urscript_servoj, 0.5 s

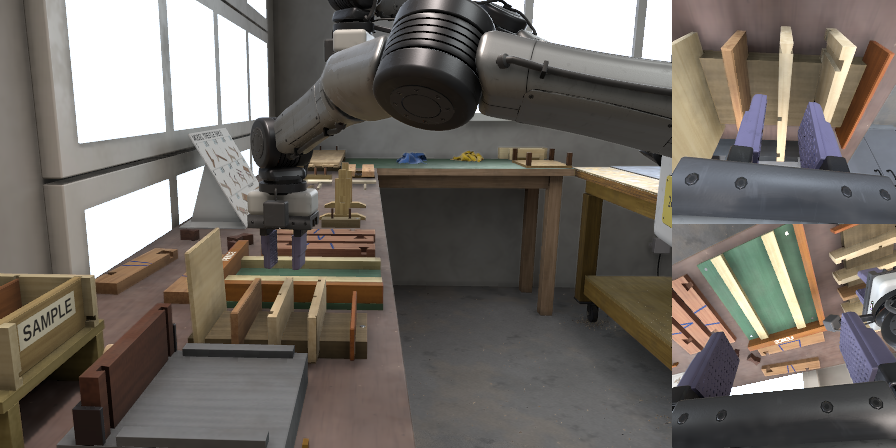R joints 123 29 -104 81 -62 97 -130, 561 -157 341, 0 0 -100, 0 100 0, 94. L joints 105 3 -123 62 -60 71 -40, 633 14 104, -1 0 -100, -100 -3 1, 32. Torso joints 298. Base. Camera 371 812 330, 22 -95 -20, -97 -22 0
servoj([2.1394, 0.4989, -1.8215, 1.4102, -1.0890, 1.6865, -2.2653]) # right
rq_move(0) # right
servoj([1.8399, 0.0602, -2.1450, 1.0782, -1.0422, 1.2474, -0.6908]) # left
rq_move(168) # left
set_torso([0.298])
set_base([0.000, 0.000, 0.0000])

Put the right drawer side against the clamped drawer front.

servoj([2.1392, 0.4986, -1.8214, 1.4093, -1.0893, 1.6862, -2.2658]) # right
servoj([1.7127, -0.0073, -2.1808, 0.9779, -1.0729, 1.1701, -0.5631]) # left
